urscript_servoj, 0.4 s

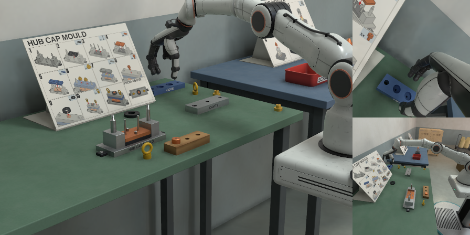R joints 17 66 30 -4 56 -33, 915 -206 73, 0 1 -100, 100 -6 0, 76, tips 22 18 177, 34 115 178, 9 115 178, -14 57 94, -30 56 85. Torso joints 489. Base. Camera -550 1365 608, 63 -71 -32, -75 -67 -1
servoj([0.2979, 1.1535, 0.5186, -0.0639, 0.9857, -0.5820])
rq_move(113)
set_thumb([0.022, 0.018, 0.177])
set_index([0.034, 0.115, 0.178])
set_middle([0.009, 0.115, 0.178])
set_ring([-0.014, 0.057, 0.094])
set_little([-0.030, 0.056, 0.085])
set_torso([0.489])
set_base([0.000, 0.000, 0.0000])

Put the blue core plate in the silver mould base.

servoj([0.2970, 1.1684, 0.5854, -0.0266, 0.8877, -0.5630])
set_base([0.000, 0.000, 0.0001])
